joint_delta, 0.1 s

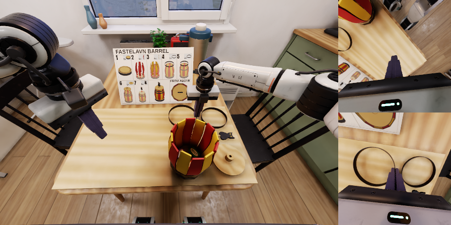R joints 84 21 -97 65 -91 79 43, 570 -142 46, 1 0 -100, 2 -100 0, 3. L joints 87 54 -72 126 -82 103 -51, 355 206 208, 1 -1 -100, -83 56 -1, 0. Torso joints 322. Base. Head 0 49. Camera 149 0 539, 66 0 -75, 0 -100 0

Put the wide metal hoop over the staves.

R541519517542520544517497 L499473509503504491453500 B500500500 E499500
